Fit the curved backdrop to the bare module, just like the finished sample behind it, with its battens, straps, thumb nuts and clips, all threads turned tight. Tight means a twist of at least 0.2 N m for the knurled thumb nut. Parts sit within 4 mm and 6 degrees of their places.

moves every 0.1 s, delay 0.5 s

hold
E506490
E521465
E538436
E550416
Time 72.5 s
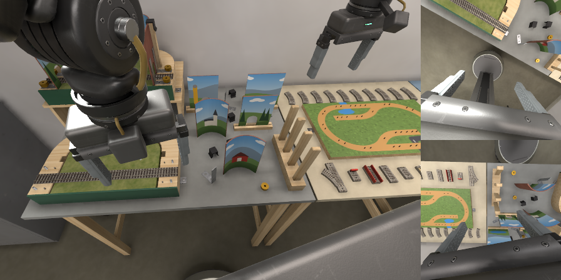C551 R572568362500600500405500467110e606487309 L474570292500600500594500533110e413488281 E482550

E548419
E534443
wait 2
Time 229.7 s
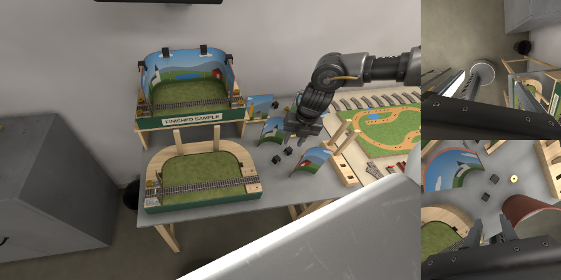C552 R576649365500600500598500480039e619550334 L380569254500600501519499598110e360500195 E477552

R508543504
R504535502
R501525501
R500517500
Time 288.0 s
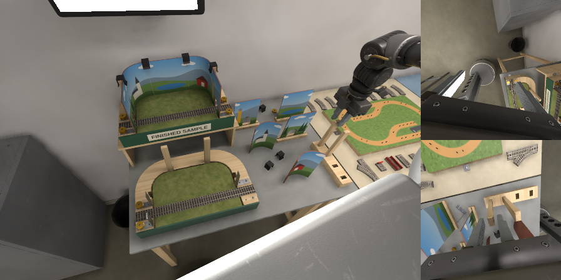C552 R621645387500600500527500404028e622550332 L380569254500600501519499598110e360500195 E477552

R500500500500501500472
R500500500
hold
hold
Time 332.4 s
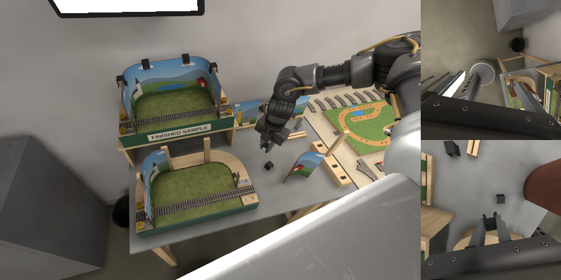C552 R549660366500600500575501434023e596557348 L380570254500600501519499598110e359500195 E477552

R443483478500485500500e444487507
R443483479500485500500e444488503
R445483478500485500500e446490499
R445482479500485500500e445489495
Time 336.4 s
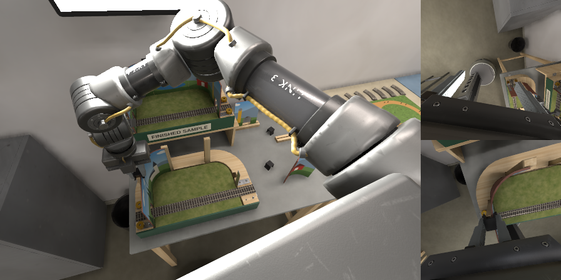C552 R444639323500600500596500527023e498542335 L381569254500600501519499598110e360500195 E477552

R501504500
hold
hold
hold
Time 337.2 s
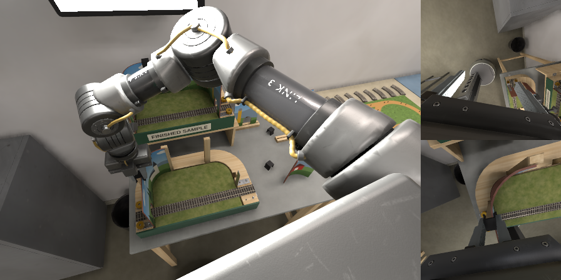C552 R444642323500600500596500527023e497545335 L380569254500600501519499598110e360500195 E477552

hold
hold
hold
hold
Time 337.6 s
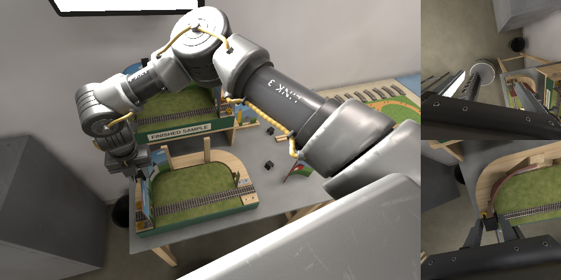C552 R444642323500600500596500527038e497545335 L381569254500600501519499598110e360500195 E477552

hold
R500493500
R501486500
R501477500500498500500
R500473499500494500500
R500478496500482500500
R499487494500470500500
R499495492500461500500
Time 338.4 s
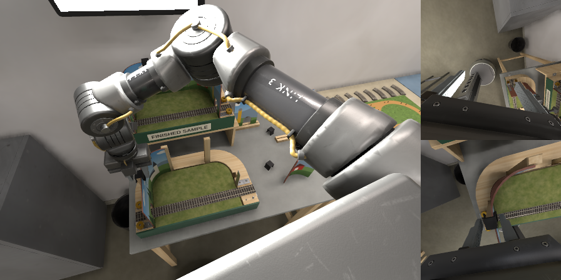C552 R444640323500600500596500527038e497544334 L381569254500600501519499598110e360500195 E477552

R499500492500457500500e494486492
R499501493500457500500
R499501493500462500500
R499500494500470500500
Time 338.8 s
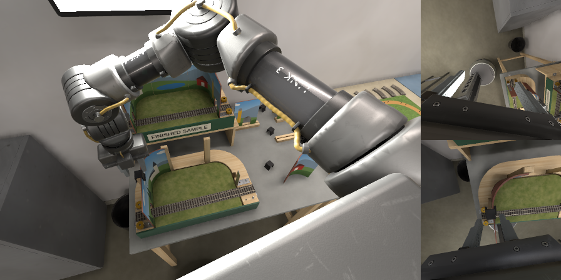C552 R444631322500600500590500544038e498537335 L380569254500600501519499598110e360500195 E477552

R500500496500479500500
R500500499500489500500
hold
hold
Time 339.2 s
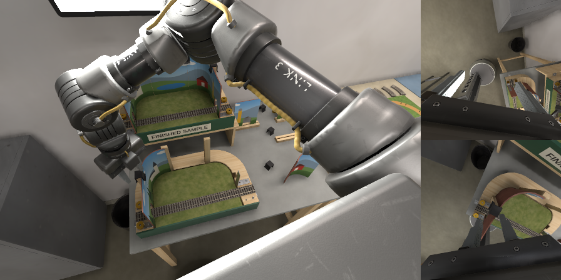C552 R443631319500600500549500587038e496531331 L381569254500600501519499598110e360500195 E477552

hold
R501500499 B500500501
B500500505
B500500510
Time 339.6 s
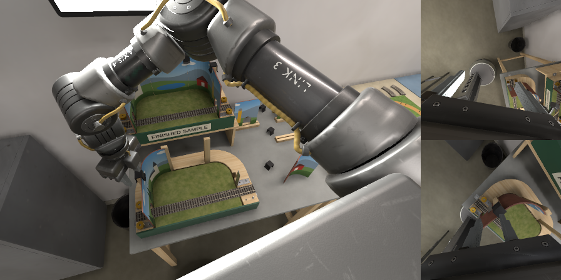C552 R443631318500600500525500597038e495529330 L380569254500600501519499598110e360500195 E477552

B500500516
B500500522
B500500528
R499500499 B500500532
L500500499 B500500537
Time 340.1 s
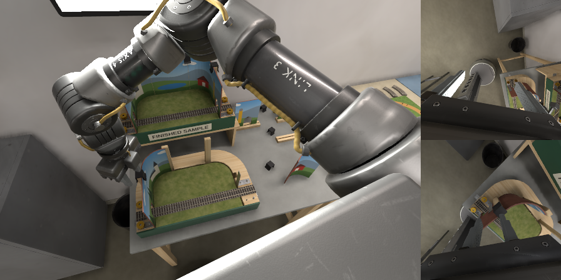C552 R443631317500600500525500597038e495529330 L380569254500600501519499598110e360500196 E477552

B500500541
L500500499 B501500546
B501500551
L500500499 B500500556
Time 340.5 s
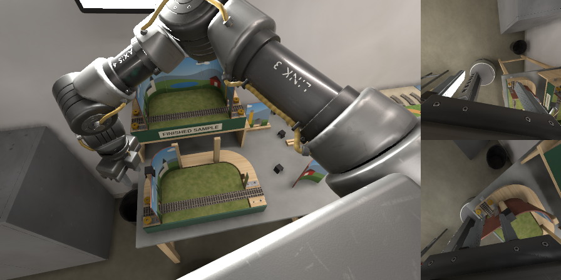C552 R443631317500600500525500597038e496529330 L380569254500600501519499598110e360500197 E477552

B500500560
B501500563
R500499499 B501500567
B500500570
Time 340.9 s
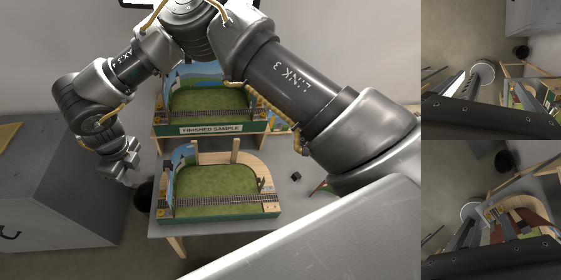C552 R443631317500600500525500597038e497529330 L380569254500600501519499598110e359500198 E477552

B500500573
L501499499 B501500577
B501500579
B501500582
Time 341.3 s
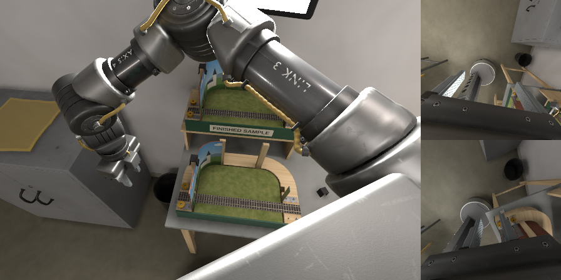C552 R443631317500600500525500597038e498529330 L380570253500600501519499598110e359500199 E477552

L500500499 B501500583
B501500584
B500500585
B500500587
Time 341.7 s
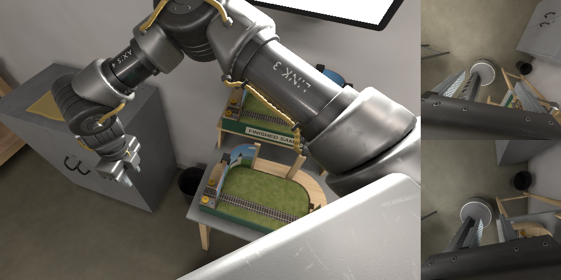C552 R443631317500600500525500597038e498529330 L380569253500600501519499598110e359500199 E477552

B501500588
R500499499 B501499588
B501499587
B501499586
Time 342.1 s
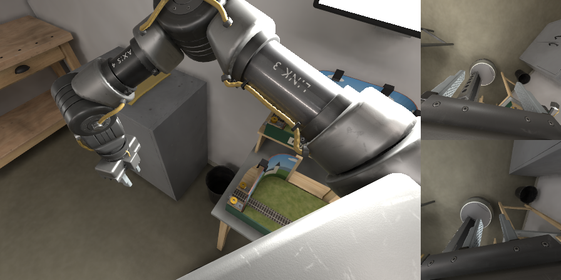C552 R443631317500600500525500597038e498529330 L380570253500600501519499598110e359500199 E477552

B501499586
B500499585
B500499582
B501499580
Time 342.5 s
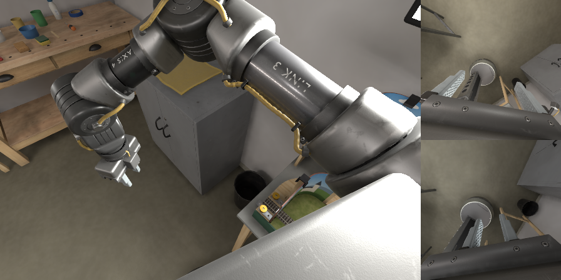C552 R443631317500600500525500597038e498529330 L380569253500600501519499598110e359500199 E477552

B501499578
B501499576
B501499573
R501500500 B501499570
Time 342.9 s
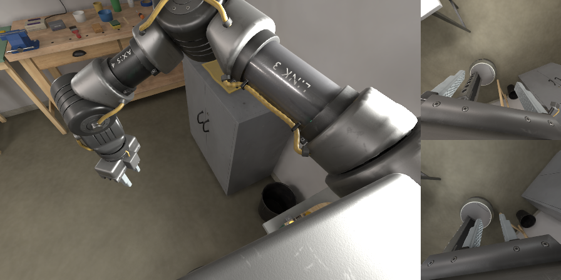C552 R443631317500600500525500597038e498529329 L380569253500600501519499598110e359500199 E477552

B501499567
B501499563
B501499560
L501500501 B501499555
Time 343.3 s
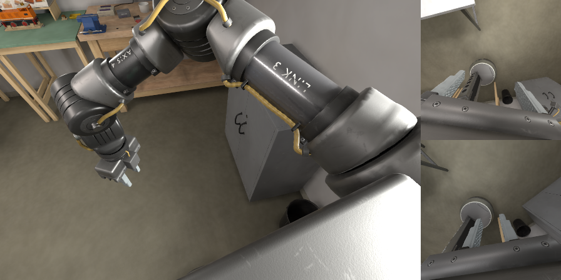C552 R443631317500600500525500597038e498529329 L380569253500600501519499598110e359500198 E477552

B501499551
B501499546
R501500500 L501499501 B500499541
B500499537
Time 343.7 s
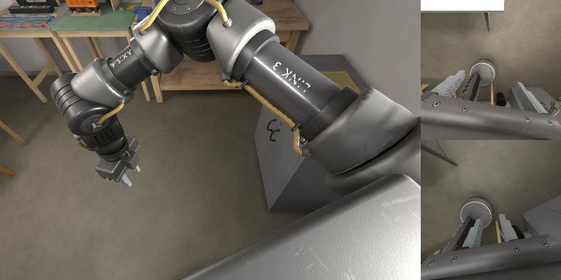C552 R443631317500600500525500597038e497529330 L380569253500600501519499598110e359500198 E477552

B501499531
B501499525
R502500502 B501499522
B501499516
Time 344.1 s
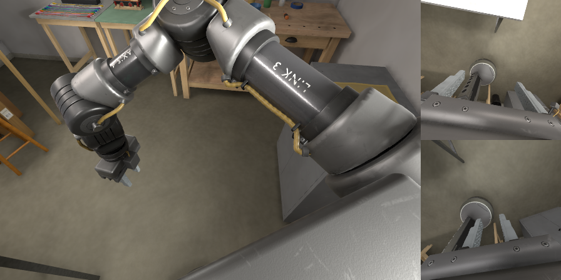C552 R443631317500600500525500597038e496529330 L380570253500600501519499598110e359500197 E477552

L501500501 B500499510
hold
B499499498
B497499491
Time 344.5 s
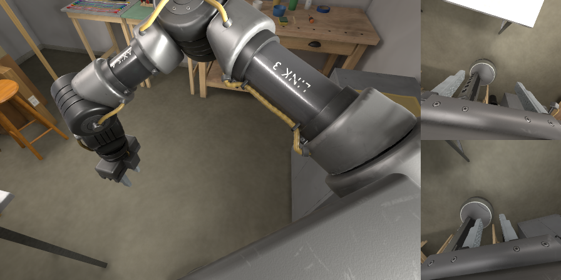C552 R443631317500600500525500597038e495529330 L380569254500600501519499598110e360500196 E477552

B494499483
B491499474
R502499500 L502499500 B488499466
L502499500 B485499459
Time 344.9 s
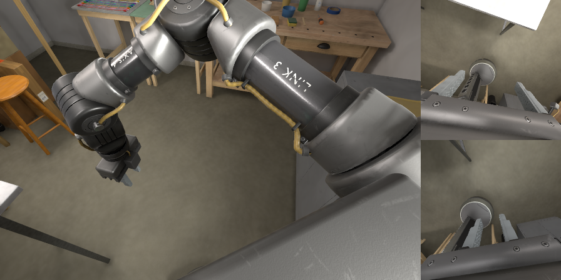C552 R443631317500600500525500597038e495529330 L381569254500600501519499598110e360500195 E477552

B482500450
R501500500 B479500442
L501500500 B476500435
B474501429
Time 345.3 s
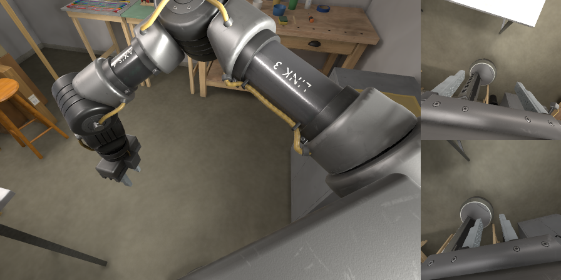C552 R443631317500600500525500597038e494529330 L381570254500600501519499598110e360500194 E477552

L501499500 B472502421
R502500500 B471502416
B469503414
B467503412
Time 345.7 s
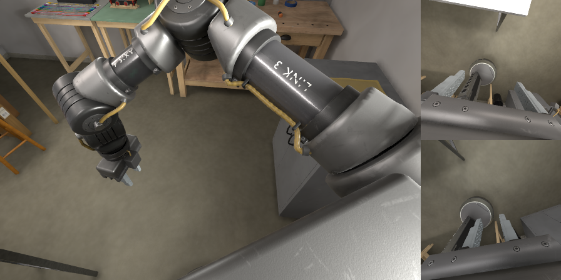C552 R443631318500600500525500597038e493529330 L381569254500600501519499598110e360500194 E477552

R500499499500501500500 B466503409
B465504407
B464504406
B463504406
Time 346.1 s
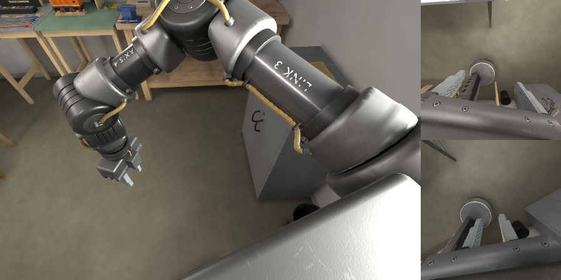C552 R443631318500600500525500597038e492529331 L381569254500600501519499598110e360500193 E477552

R501500500 L501500500 B464505408
B464505408
B464505412
B465505416
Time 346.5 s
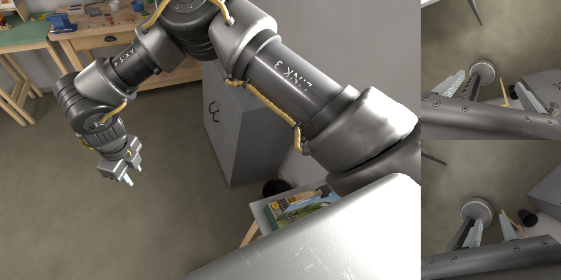C552 R443631318500600500526500597038e491529331 L381569254500600501519499598110e360500192 E477552

B465504417
B466504422
B467504425
B469504429
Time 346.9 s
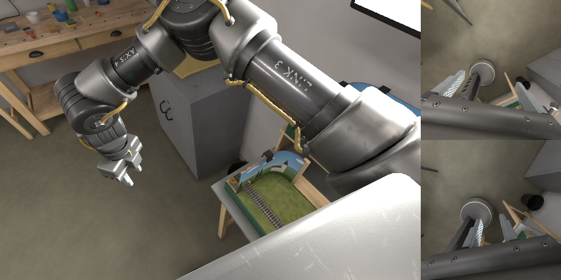C552 R443631318500600500526500597038e491529331 L381569254500600500519500598110e360500193 E477552

R499500500 B471504434
L499500499 B473503439
B475503445
B477503448
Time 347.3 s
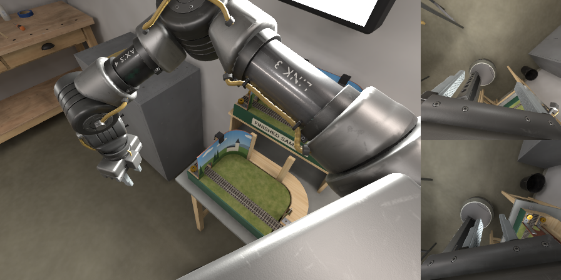C552 R443631318500600500526500597038e491529331 L381569254500600500519500598110e360500193 E477552

B480503452
R500500500 B483503460
B485502466
R499500500 B487502472
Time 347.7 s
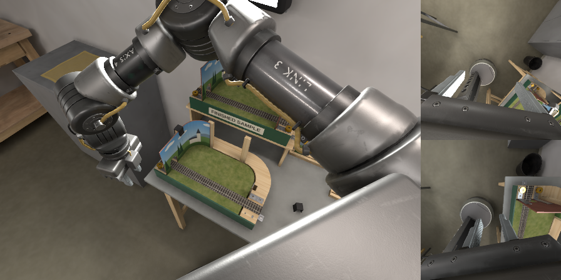C552 R443631318500600500526500597038e492529331 L381569254500600500519500598110e359500194 E477552

R498500499500499500500 L499500499 B490502478
B493502484
L499500499 B497502491
hold
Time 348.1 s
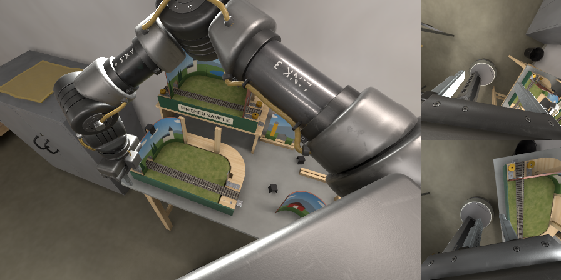C552 R443631318500600500526500597038e493529331 L381569254500600501519499598110e359500194 E477552

hold
hold
L501500500
hold
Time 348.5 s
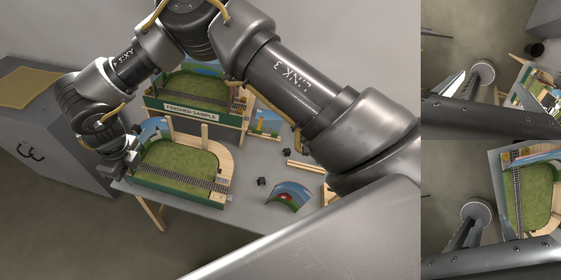C552 R443631318500600500525500597038e494529330 L381569254500600501519499598110e360500196 E477552

hold
hold
hold
hold
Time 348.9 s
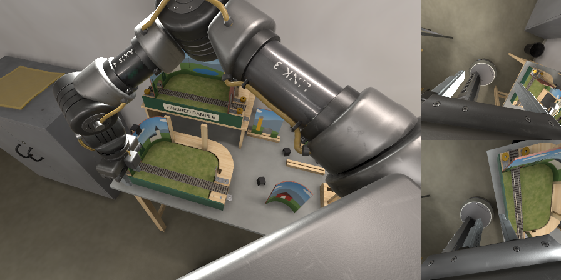C552 R443631317500600500525500597038e495529330 L380569254500600501519499598110e360500195 E477552

R507499503500503500500 B500500500
R515498506500507500500
R527499511500513500500
R537500514500518500493
